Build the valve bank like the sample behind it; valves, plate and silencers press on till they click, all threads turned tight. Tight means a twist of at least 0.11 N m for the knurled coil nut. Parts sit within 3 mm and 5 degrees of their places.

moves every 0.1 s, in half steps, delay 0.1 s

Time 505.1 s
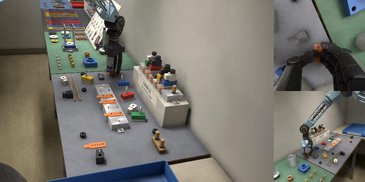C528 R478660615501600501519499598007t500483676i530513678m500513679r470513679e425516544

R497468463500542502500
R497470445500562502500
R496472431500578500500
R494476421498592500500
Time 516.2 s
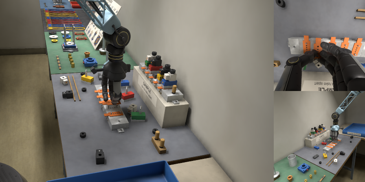C528 R486648514500600500468500595007t500482676i530512678m500512678r470511678e418495472

hold
R500498500
R500500500
R498504500498498500500
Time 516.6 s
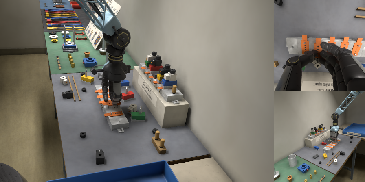C528 R487648514500600500468500595007t500482676i530512678m500512678r470511678e418496472

R494506499
R496510500498498500500
R498510498
R498512500
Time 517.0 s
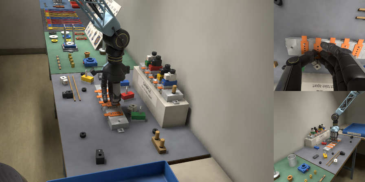C528 R486650514500600499466501594007t500482676i530512678m500512678r470511678e418496473

R500512500
R500510500
R500510500
R500512500
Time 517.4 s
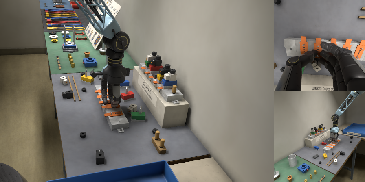C528 R486652514500600499466501594007t500482676i530512678m500512678r470511678e420497474

R500512500
hold
hold
hold
